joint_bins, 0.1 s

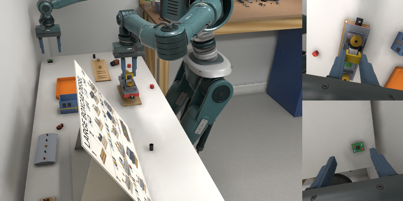R joints 86 22 -105 36 101 -77 -77, 634 -278 912, 0 0 -100, 100 1 0, 67. L joints 80 52 -89 132 -99 90 -9, 328 173 961, 0 1 -100, 100 2 0, 27. Torso joints 436. Base. Camera 506 1295 1485, -20 -85 -49, -97 23 0

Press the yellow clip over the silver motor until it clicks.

128 128 128 127 128 128 127 155 128 127 128 127 128 128 128 0 128 128 128 128
